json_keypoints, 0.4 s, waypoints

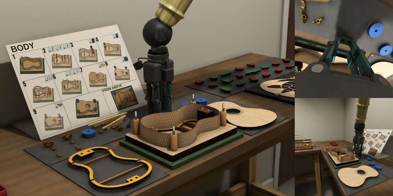R 697 -171 937, 0 0 -100, -21 -98 0, 31. Base. Camera -67 938 1437, 56 -76 -33, -82 -58 -4
{"arm": {"points": [696.3, -171.5, 1056.9, 702.2, -146.4, 936.9, 691.3, -196.6, 936.9]}, "base": [0.0, 0.0, 0.000]}

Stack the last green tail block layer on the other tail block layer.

{"arm": {"points": [670.2, -133.9, 1111.3, 668.6, -123.2, 991.3, 672.0, -143.5, 991.2]}}
